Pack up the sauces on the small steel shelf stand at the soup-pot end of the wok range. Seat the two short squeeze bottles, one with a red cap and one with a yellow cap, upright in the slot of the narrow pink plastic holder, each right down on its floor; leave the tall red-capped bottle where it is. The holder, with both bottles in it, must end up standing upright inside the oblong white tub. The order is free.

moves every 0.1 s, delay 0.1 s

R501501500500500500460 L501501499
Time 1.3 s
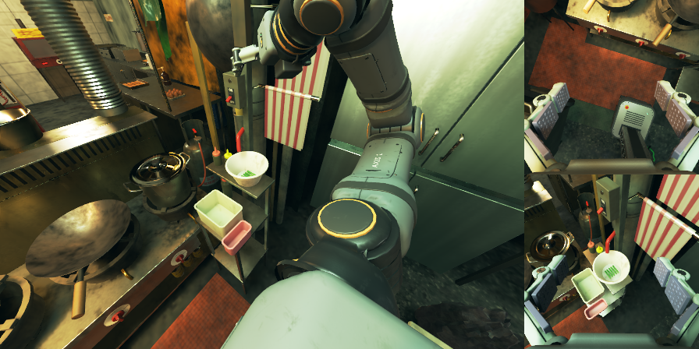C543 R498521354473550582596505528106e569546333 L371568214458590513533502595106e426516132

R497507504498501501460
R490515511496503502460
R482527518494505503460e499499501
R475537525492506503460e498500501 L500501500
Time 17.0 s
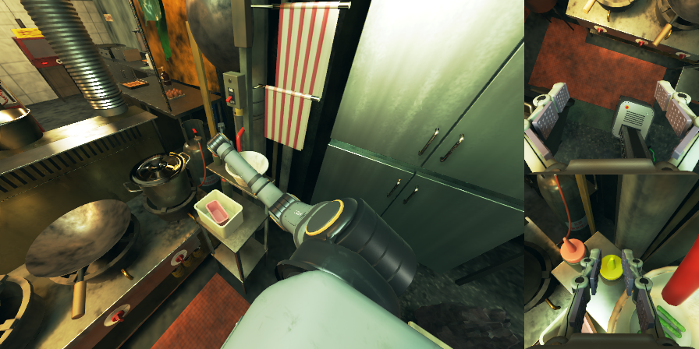C543 R456620420493564576600500509027e516607323 L371568214458590513533502595106e426516132

hold
hold
hold
hold
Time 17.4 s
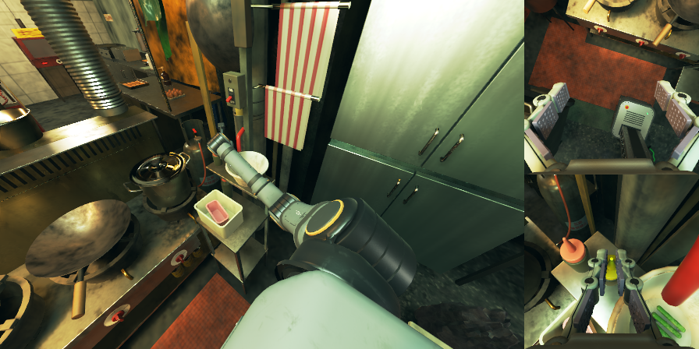C543 R456620420493564576600500509010e516607323 L371568214458590513532502595106e426516132

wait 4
R500500499
hold
hold
hold
R499489495
R496479488
R488476475
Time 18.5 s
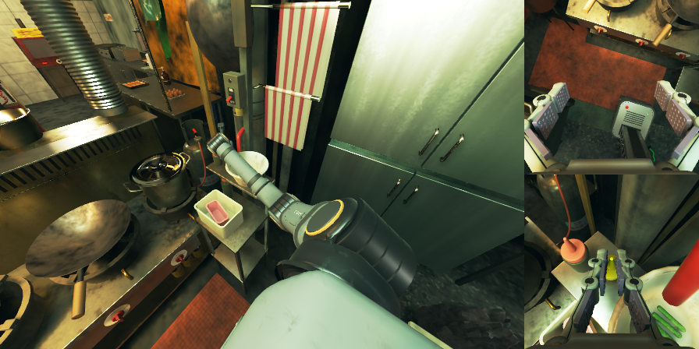C543 R456619420493564576600500509010e516607323 L371568214458590513532502595106e426516132

R480480461
R473490449
R469500441
R468514440
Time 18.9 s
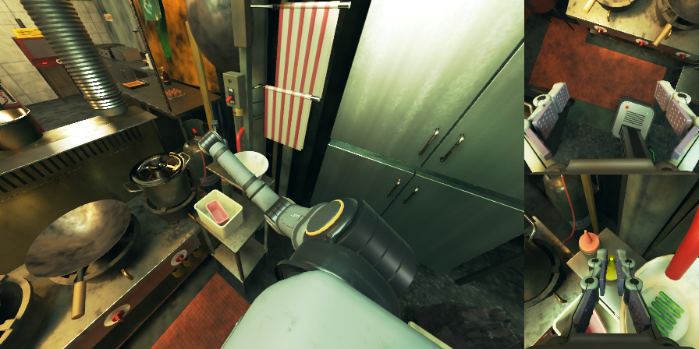C543 R450613409493564576600500510010e510611317 L371568214458590513532502595106e426516132

R469526442
R474541450
R479553459
R485562469
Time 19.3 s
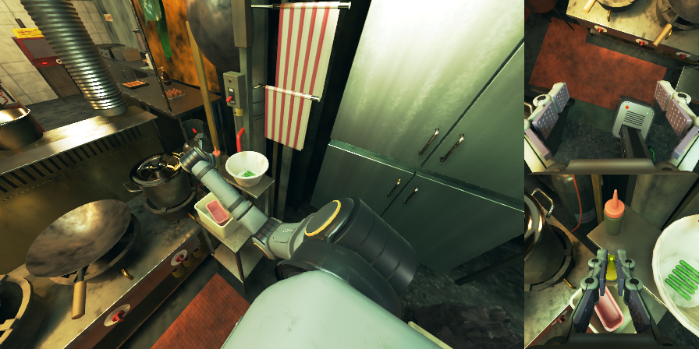C543 R440621392493564576600499509010e503618302 L371568214458590513532502595106e426516132

R490565478
R493561484
R495553489
R498537492
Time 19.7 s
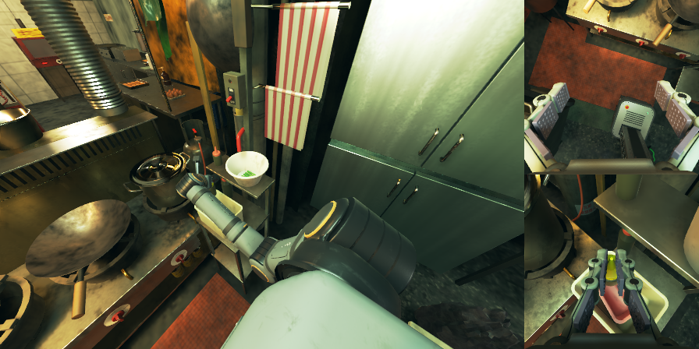C543 R437640385494564576600499509010e503622293 L371568214458590513532502595106e426516132

hold
hold
R501502499500500501500
hold
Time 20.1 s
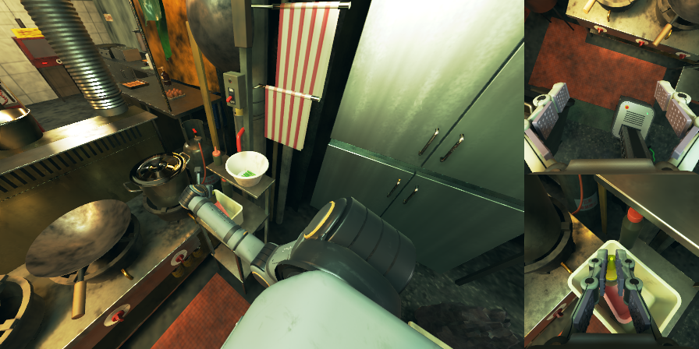C543 R436647384493564576600499509010e504622291 L371568214458590513532502595106e426516132

hold
R500513500
R500527501
R500543501
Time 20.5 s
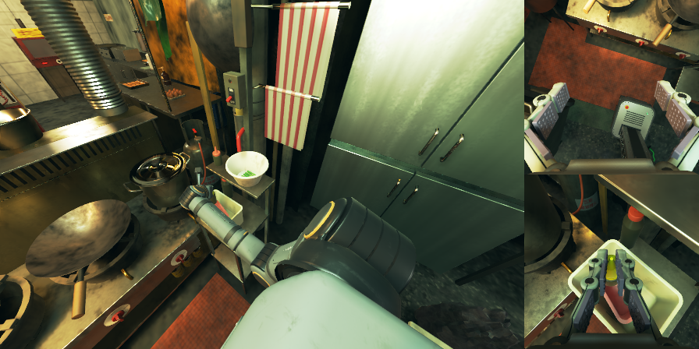C543 R436650384493564576600500509010e504623291 L371568214458590513532502595106e426516132

R501552500
R501555500
R501554499
R501547499
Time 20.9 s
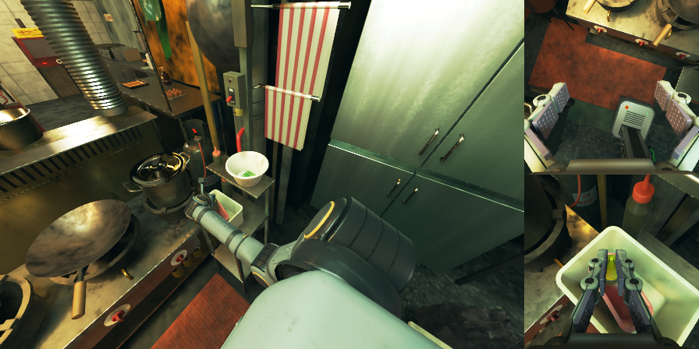C543 R436666384493564577600500509010e504622291 L371568214458590513533502595106e426516132

R501540498
R501531498
R501524499
R501515499
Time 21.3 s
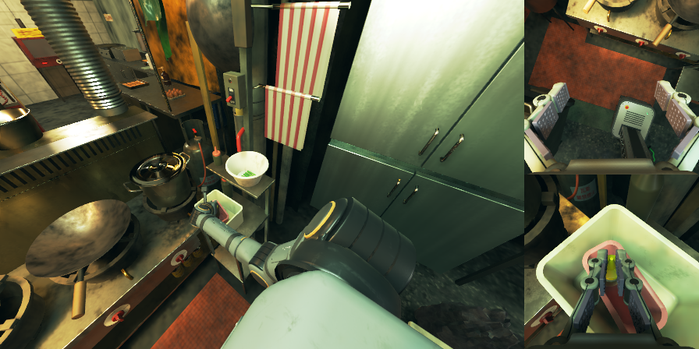C543 R436677384493564576600500509010e502622292 L371568214458590513533502595106e426516132

hold
hold
hold
hold
R501502500499500500518
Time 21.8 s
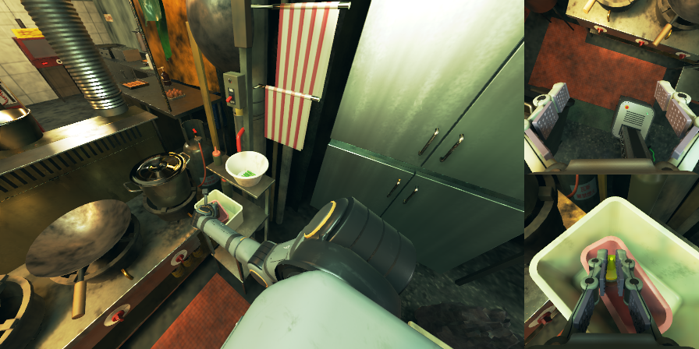C543 R436678384493564577600500509010e502622293 L371568214458590513533501595106e426516132

hold
hold
R501500500500500500500
hold
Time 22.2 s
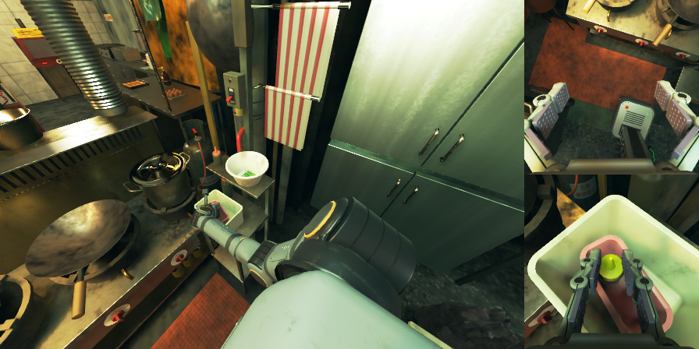C543 R436678384493565576600500509028e502621293 L371568214459590513532502595106e426516132

hold
hold
R501501500
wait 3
R501486500
R501470501500500500506
R502451503
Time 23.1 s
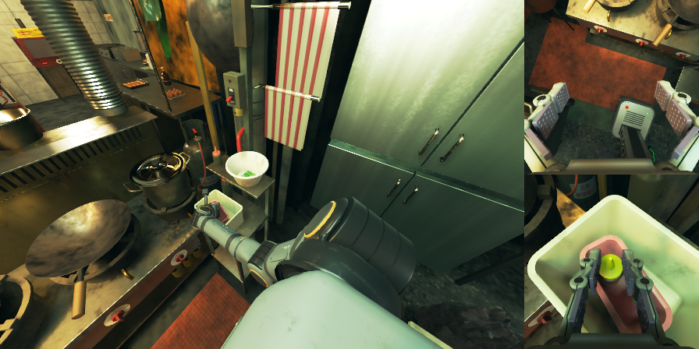C543 R436677384493564576600500509028e503622292 L371568214459590513532502595106e426516132

R503439506
R503431510500497500500
R503427514499494500500
R504426517499493500500
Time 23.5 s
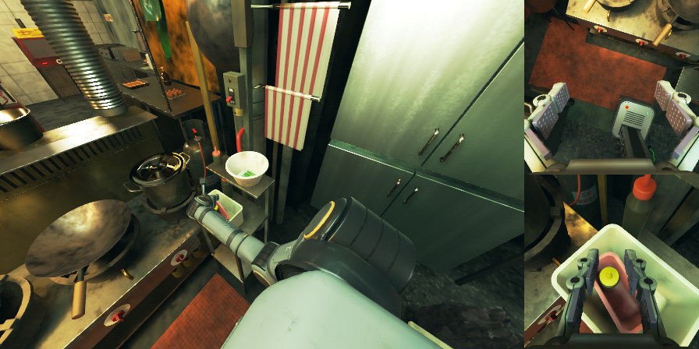C543 R436658386492565576599500511034e506622294 L371568214459590513532502595106e426516132

R505425519498492499500
R506425520499492499500
R506425521498492499500
R507427526498492500500
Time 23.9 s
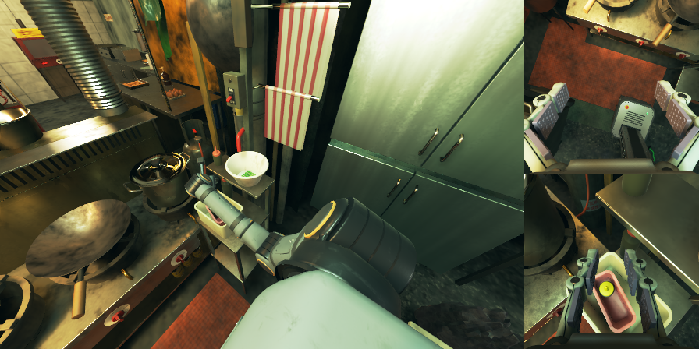C543 R438636392486566574598500519034e508619303 L371568214459590513533502595106e426516132

R508431532498491500500
R511440542498492500500
R513452550499492500500
R514466553499494500500
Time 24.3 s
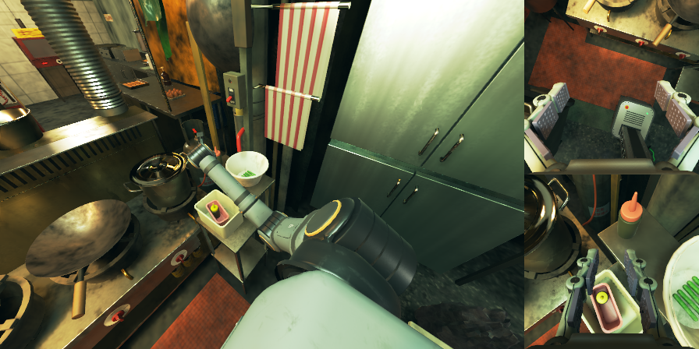C543 R440615402480567571596500527034e509610318 L371568214459590513533501595106e426516132

R514478549499495500500
R511488535
hold
hold
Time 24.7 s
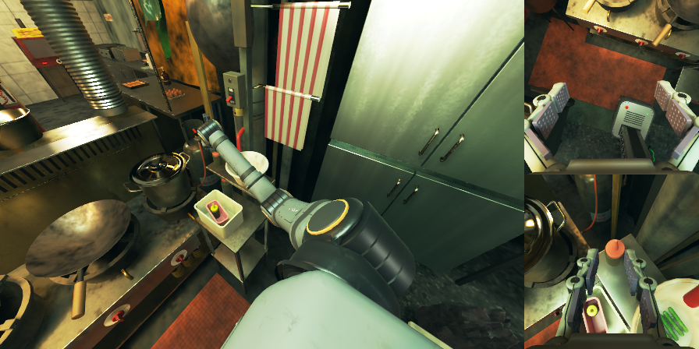C543 R443608416477569569595500532034e511603326 L371568214458590513533502595106e426516132

hold
hold
hold
hold
hold
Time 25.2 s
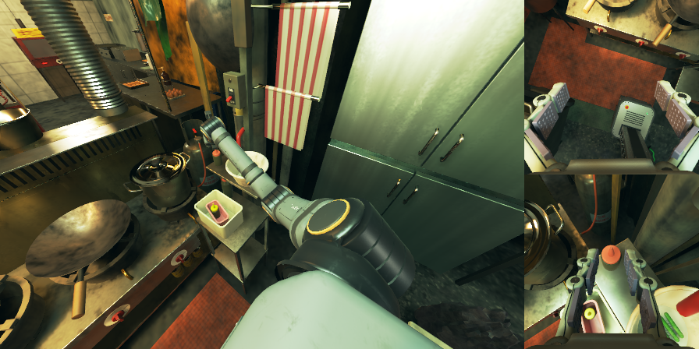C543 R444608417476568569595500532034e511603327 L371568214458590513533502595106e426516132

R499508505
R496517510
R494525516
R493528519
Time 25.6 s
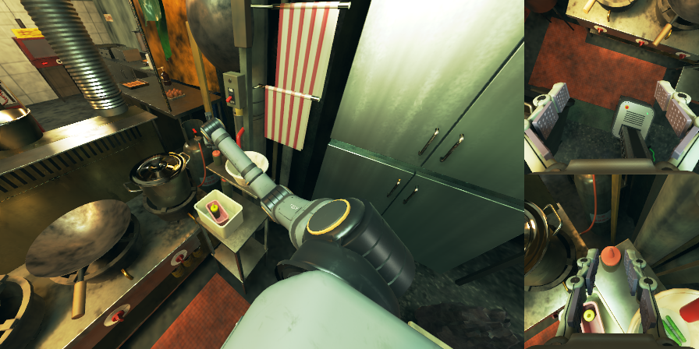C543 R443612420476569569595500532034e509602327 L371568214458590513532502595106e426516132

R494527518
R495523515
R497516510
hold
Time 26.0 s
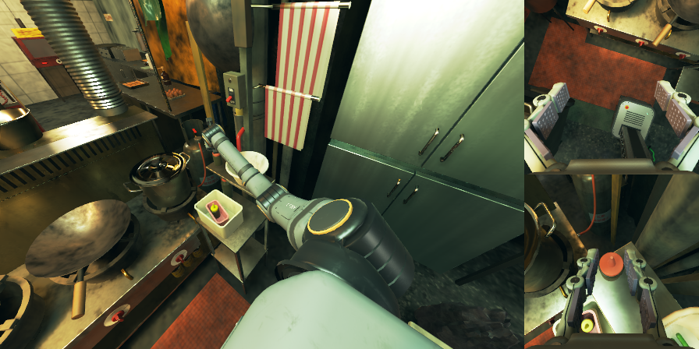C543 R441619425476569569595500532034e507601327 L371568214458590513532502595106e426516132

hold
hold
hold
R501501499500500500466
hold
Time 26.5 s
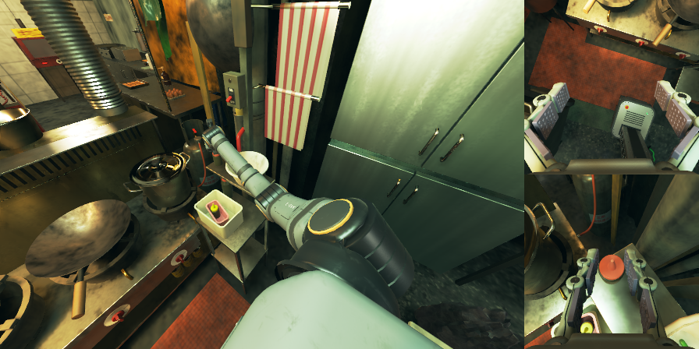C543 R441620426476568569595500532034e506601327 L371568214458590513532502595106e426516132

hold
hold
hold
hold
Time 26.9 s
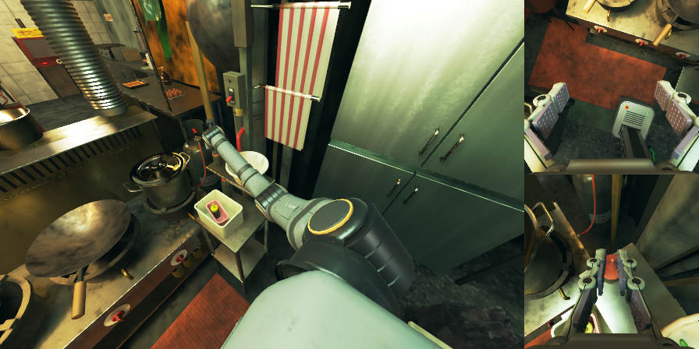C543 R441620426476568569595500532011e506601327 L371568214458590513532502595106e426516132

hold
hold
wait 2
R502490494
R502480487
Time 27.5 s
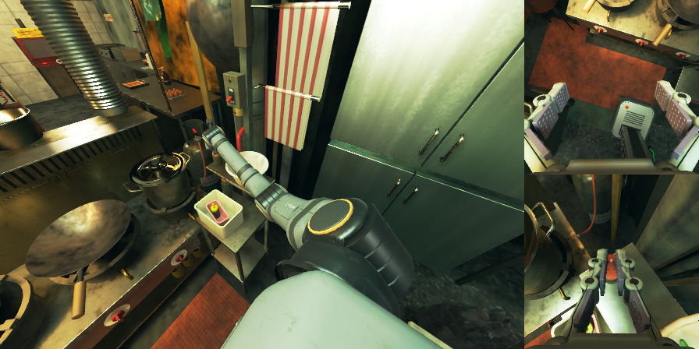C543 R441620425476569569595500532010e506601327 L371568214458590513532502595106e426516132

R503476473
R505479457
R506488443
R507496434
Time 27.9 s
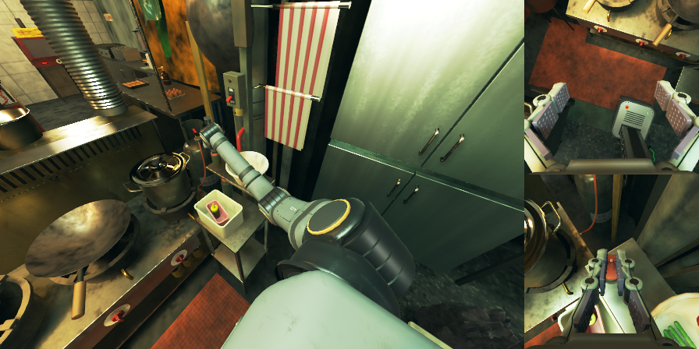C543 R442613415476568569595500532010e510605324 L371568214459590513532502595106e426516132

R507503430
R507509429
R507518431
R506528435
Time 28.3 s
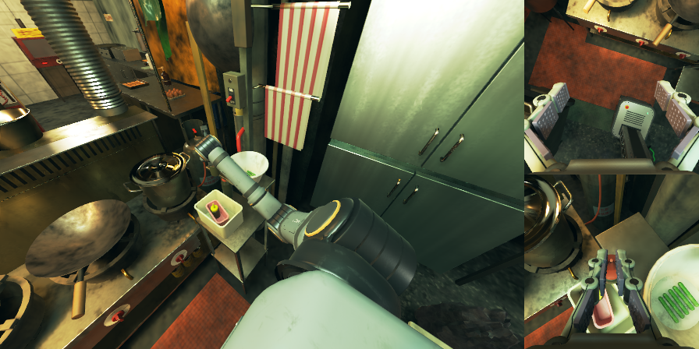C543 R443615394476568569595500533010e516615314 L371568214459590513532502595106e426516132

R506541443
R505551452
R504560464500500500500
R503563473
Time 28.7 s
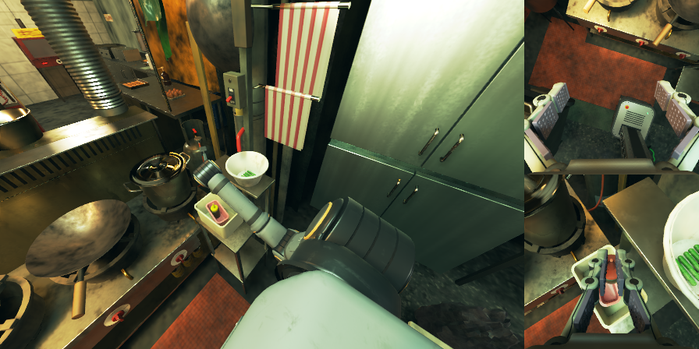C543 R445629378476568569595500532010e520624298 L371568214459590513532502595106e426516132

R503559480
R503551485
R502535489
hold
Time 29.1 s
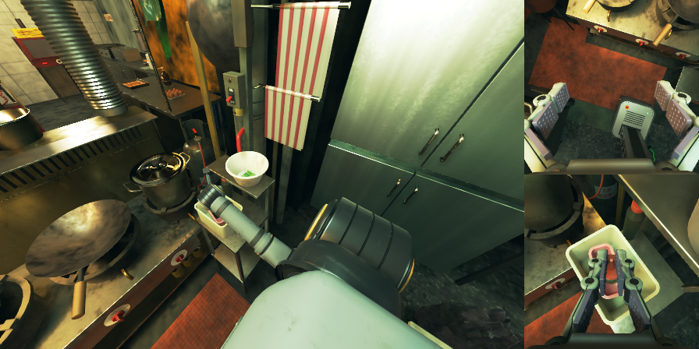C543 R445645373476568569595500533010e523627288 L371568214459590513532502595106e426516132

hold
hold
hold
hold
R501513500
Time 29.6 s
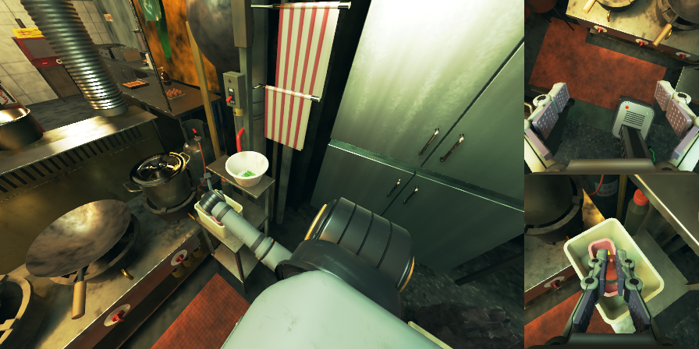C543 R445647372476568569595500533010e523627287 L371568214459590513532502595106e426516132

R501527500
R501543500
R501552500
R502556499
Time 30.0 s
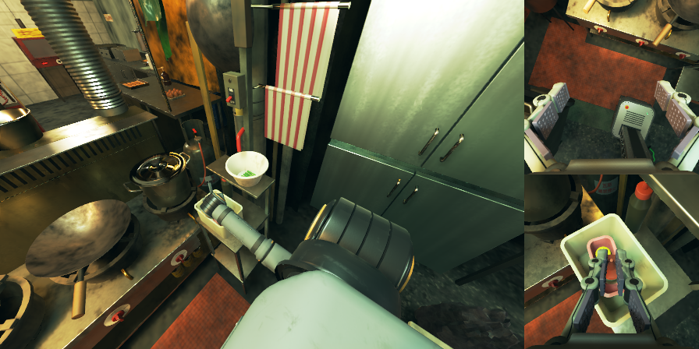C543 R445655373476568569595500532010e523627285 L371568214459590513533502595106e426516132

R502555499
R502548499
R501540499
R501531499
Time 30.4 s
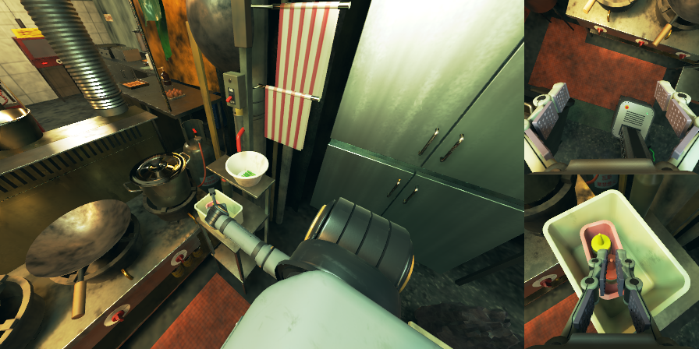C543 R445671373476568569595500532010e523627284 L371568214458590513533502595106e426516132

R501523499
R501515499
hold
R501503499
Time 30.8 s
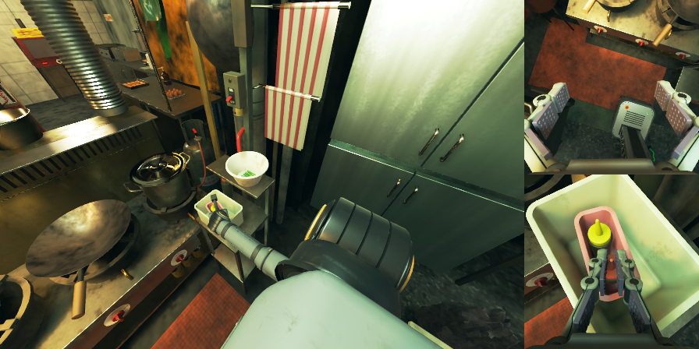C543 R445678373476568569595500533010e522627284 L371568214458590513532502595106e426516132

hold
hold
R501503499499500500518
hold
hold
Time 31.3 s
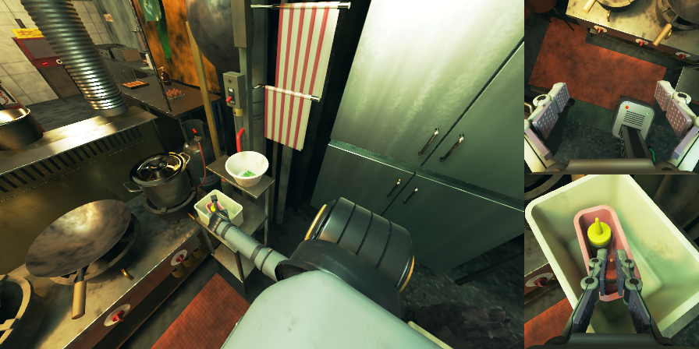C543 R445678373476568569595500533010e522627284 L371568214458590513532502595106e426516132

hold
hold
hold
hold
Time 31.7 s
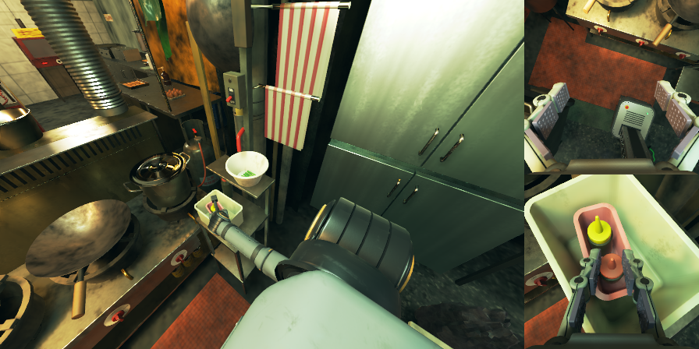C543 R445679372476568569595500533028e522627284 L371568214459590513532502595106e426516132

hold
R502489498
R503478495500500500540
R505465489500500500540
R507457483500500500540
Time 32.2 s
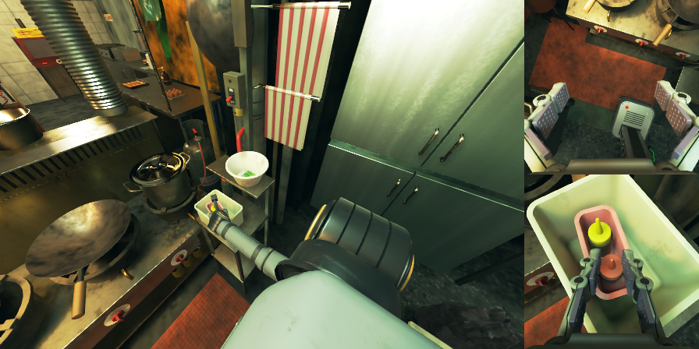C543 R446675372476568569595500533028e524628282 L371568214459590513532502595106e426516132

R508453477500500500540
R510454474500500500540
R510459473500500500540
R510466475500500500540
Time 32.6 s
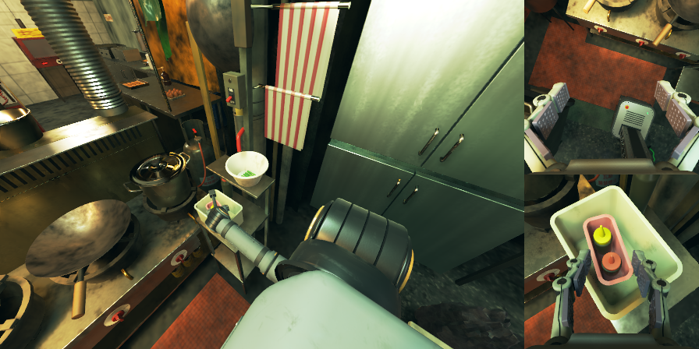C543 R448661365476568569594500533069e527628277 L371568214459590513532502595106e426516132

R508478482500500500530
hold
hold
hold
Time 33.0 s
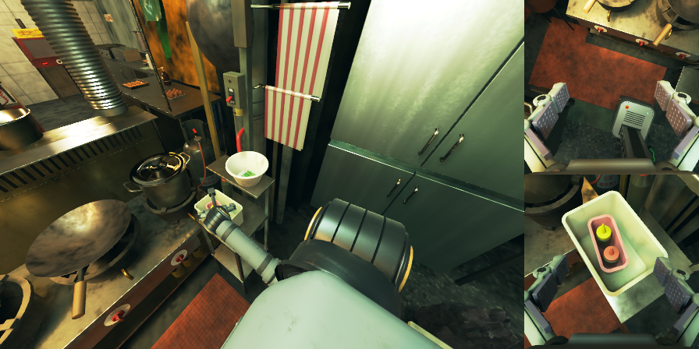C543 R450654360475568569594501533106e528628273 L371568214459590513532502595106e426516132

hold
hold
hold
hold
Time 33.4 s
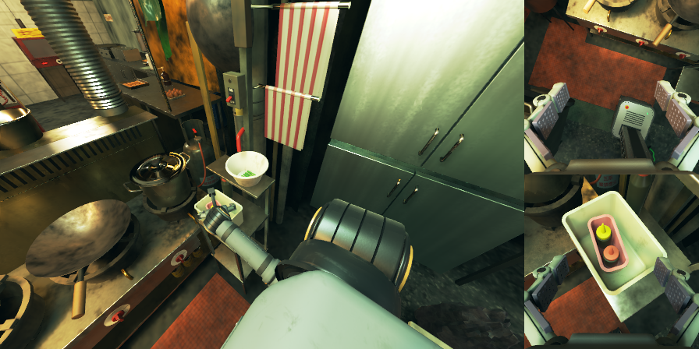C543 R450654360476568569594500533106e528628272 L371568214458590513532502595106e426516132

hold
hold
hold
hold
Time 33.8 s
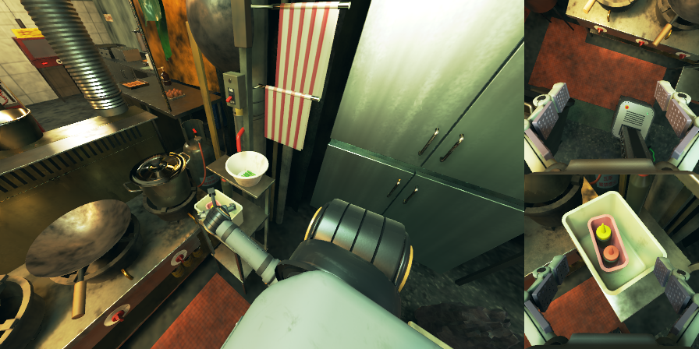C543 R450654360476568569594500533106e528628272 L371568214458590513532502595106e426516132

hold
hold
hold
hold
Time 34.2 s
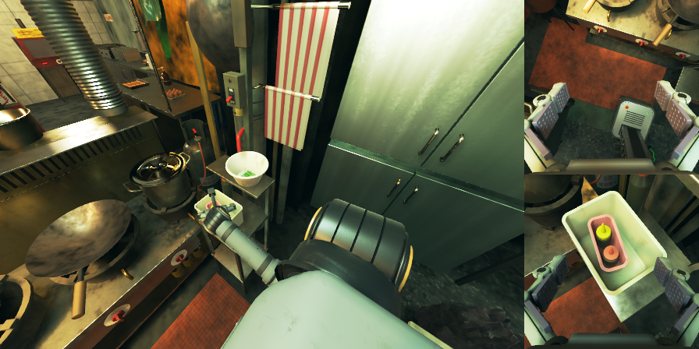C543 R450654360476568569594500533106e528628272 L371568214459590513533502595106e426516132

done
